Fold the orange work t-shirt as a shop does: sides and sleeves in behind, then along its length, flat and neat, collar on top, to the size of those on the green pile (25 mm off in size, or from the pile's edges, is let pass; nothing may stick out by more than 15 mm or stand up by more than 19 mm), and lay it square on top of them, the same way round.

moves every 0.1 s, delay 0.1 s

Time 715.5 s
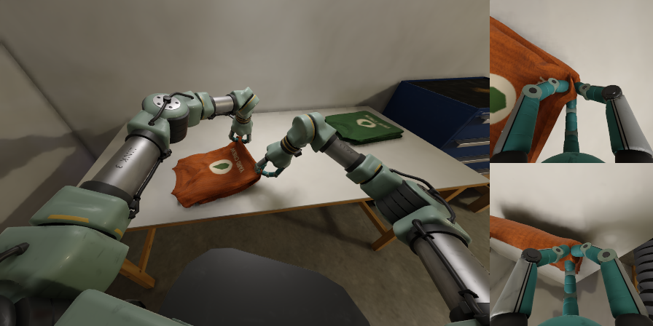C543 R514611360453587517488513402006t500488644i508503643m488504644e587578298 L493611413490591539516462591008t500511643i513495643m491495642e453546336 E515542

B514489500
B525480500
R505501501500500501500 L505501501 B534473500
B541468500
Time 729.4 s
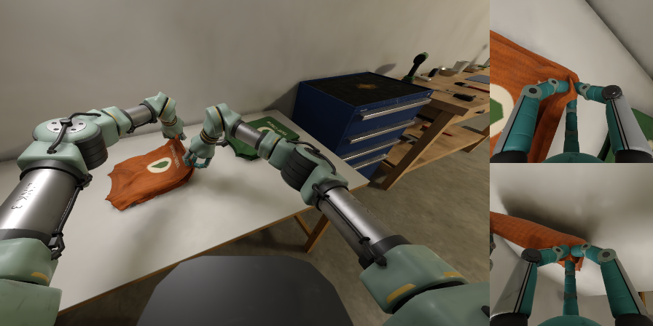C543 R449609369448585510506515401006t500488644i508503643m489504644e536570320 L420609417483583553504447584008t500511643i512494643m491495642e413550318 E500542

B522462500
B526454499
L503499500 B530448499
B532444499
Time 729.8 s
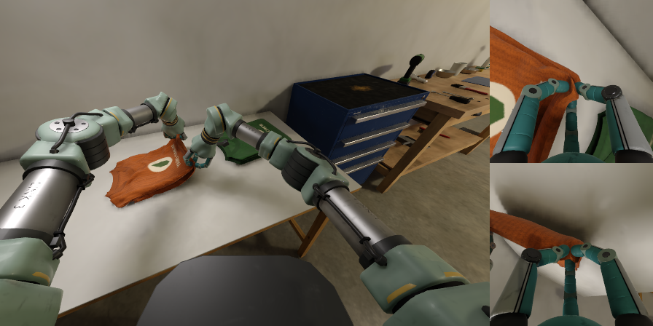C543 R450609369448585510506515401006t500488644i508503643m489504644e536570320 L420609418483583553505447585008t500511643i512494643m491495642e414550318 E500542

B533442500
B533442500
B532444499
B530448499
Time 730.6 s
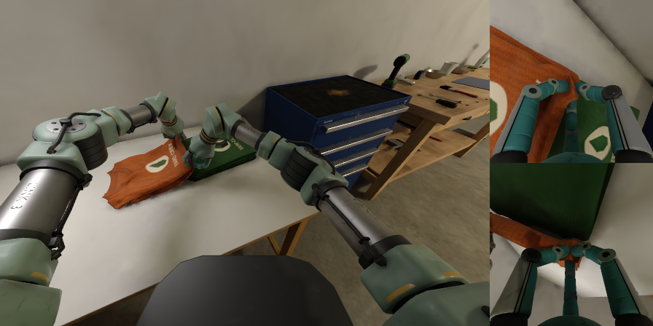C543 R448609368447584509506515401006t500488644i508503643m489504644e534570319 L419609417483583553505447585008t500511643i512494643m491495642e411550316 E500542

hold
hold
hold
hold
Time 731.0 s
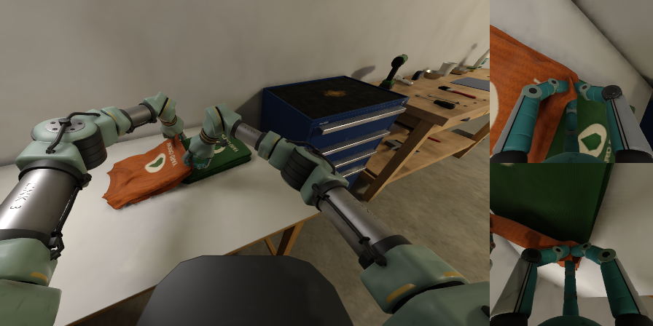C543 R448609368447584510506515401006t500488644i508503643m489504644e535570319 L419609417483583553505447585008t500511643i512494643m491495642e411550317 E500542

hold
hold
hold
hold
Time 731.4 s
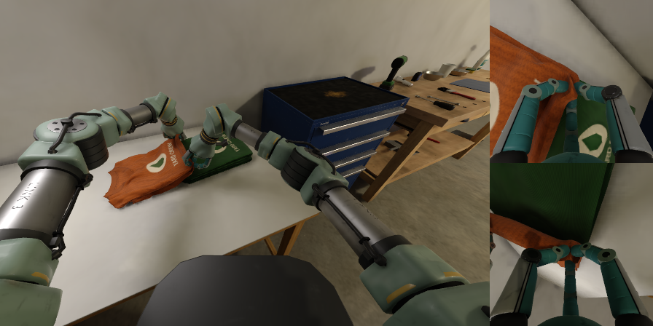C543 R449609368448585510506515401006t500488644i508503643m489504644e535570319 L420609417483583553505447585008t500511643i512494643m491495642e413550317 E500542

hold
B501499500
B504492500
B511480500
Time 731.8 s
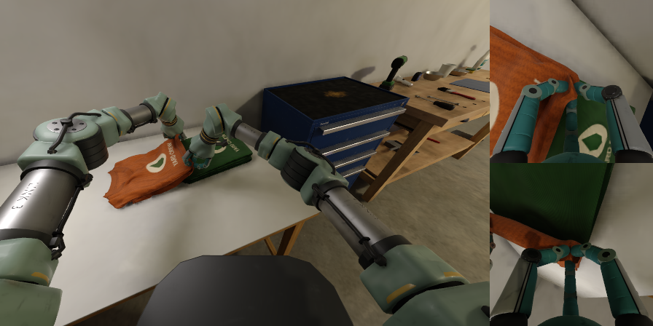C543 R449609368448585510506515401006t500488644i508503643m489504644e535570320 L420609417483583553505447585008t500511643i512494643m491495642e413550317 E500542

R505499500 B519467500
B525457500
B528449500
B530446500
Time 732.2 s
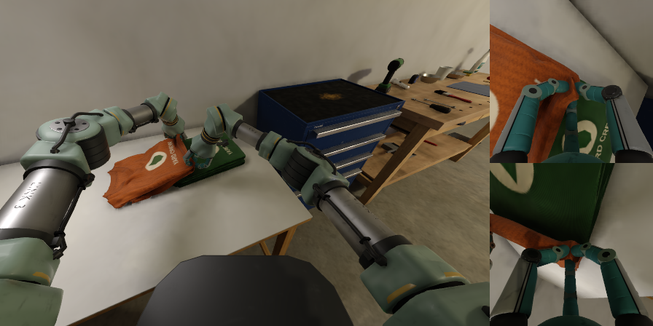C543 R450609369448585510506515401006t500488644i508503643m489504644e537570321 L421609418483583553505447584008t500511643i512494643m491495642e415550319 E500542

B529448500
L498497496 B526454500
B521462500
B515473500
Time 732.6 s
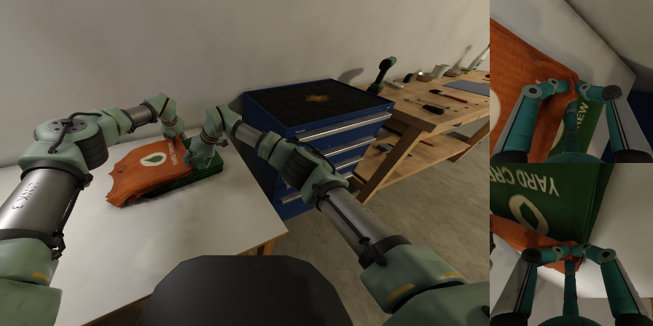C543 R448610368447584510506515401006t500488644i508503643m489504644e534570319 L419609417483583553505447585008t500511643i512494643m491495642e411550317 E500542

B508486500
hold
hold
hold
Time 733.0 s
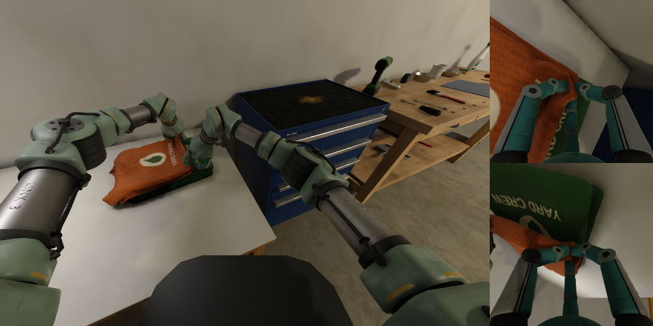C543 R448609368447584510506515401006t500488644i508503643m489504644e534570319 L419609416483583553505447585008t500511643i512494643m491495642e410550316 E500542

hold
hold
hold
hold
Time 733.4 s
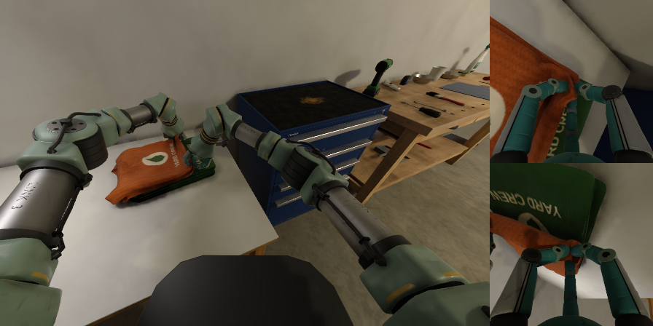C543 R449609368448585510506515401006t500488644i508503643m489504644e535570320 L420609417483583553505447585008t500511643i512494643m491495642e413550317 E500542

hold
R501498498 L500498497
hold
L502498498
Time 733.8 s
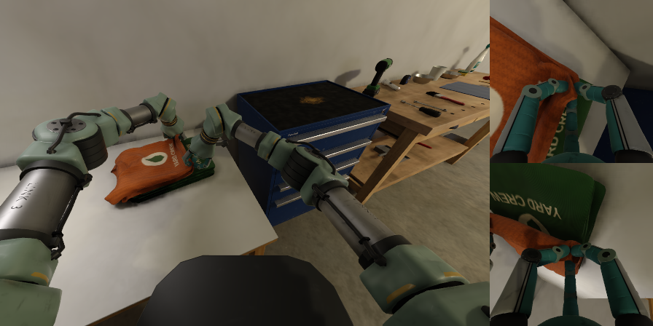C543 R449610368448585510506515401006t500488644i508503643m489504644e535570320 L420609417483583553505447585008t500511643i512494643m491495642e412550317 E500542

R503499500 L502498499
R503499500 L502499500
R504499501 L502499500501500500500
R504499501501499500500 L503499500
